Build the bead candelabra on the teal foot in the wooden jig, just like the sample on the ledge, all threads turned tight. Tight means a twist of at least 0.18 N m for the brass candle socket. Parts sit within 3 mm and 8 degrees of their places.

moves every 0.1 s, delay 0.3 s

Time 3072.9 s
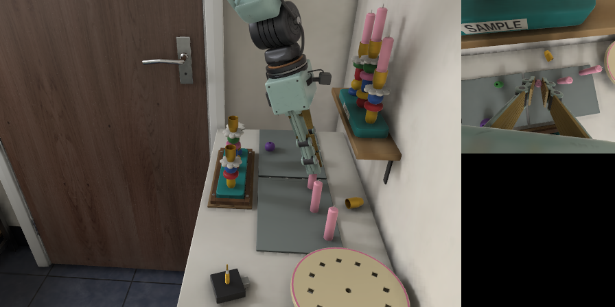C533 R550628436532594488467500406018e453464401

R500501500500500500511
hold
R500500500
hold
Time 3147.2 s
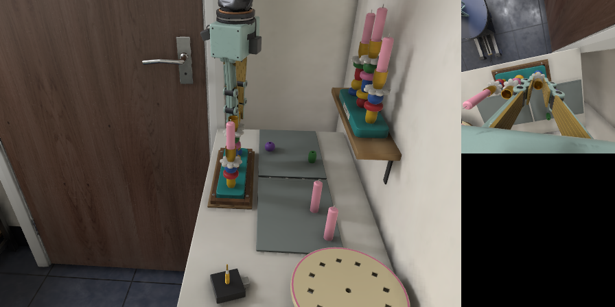C533 R502609470500600500554500584025e433449411

R501500500500541500500
R500500500500540499500
R500500500500540499500
R500500500500541500500
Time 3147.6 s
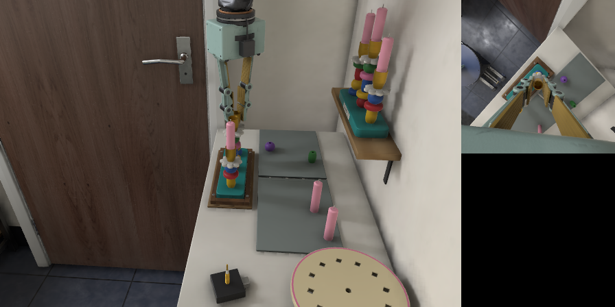C533 R502609470500600500593500537025e433449411

R501500500500541500500
R500500500500541500500
R500500500500534500511
R500500500500518500500
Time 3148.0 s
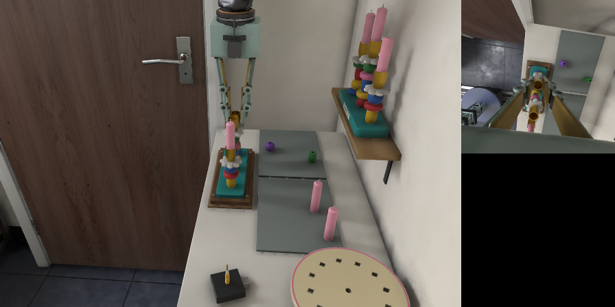C533 R502609470500600500597500477025e433449411

R500500500500506500500
hold
hold
hold
